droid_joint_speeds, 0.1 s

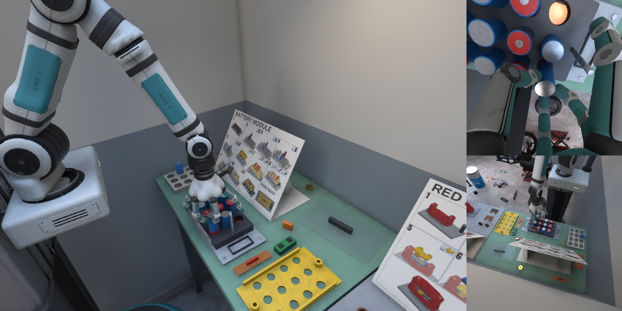R joints 19 26 131 0 24 110, 425 -123 102, -1 0 -100, -62 -79 0, 26, tips 0 -20 146, 89 -29 145, 13 18 146, -13 18 146, -89 -29 145. Torso joints 801. Base. Camera 234 -721 656, 38 78 -49, 87 -48 -10

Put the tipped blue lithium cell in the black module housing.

[0.00, 0.08, -0.02, 0.00, -0.06, 0.00, 0.93, 0.000, 0.000, 0.000, 0.000, 0.000, 0.000, 0.000, 0.000, 0.000, 0.000, 0.000, 0.000, 0.000, 0.000, 0.000, 0.000, 0.000, 0.000, 0.00]
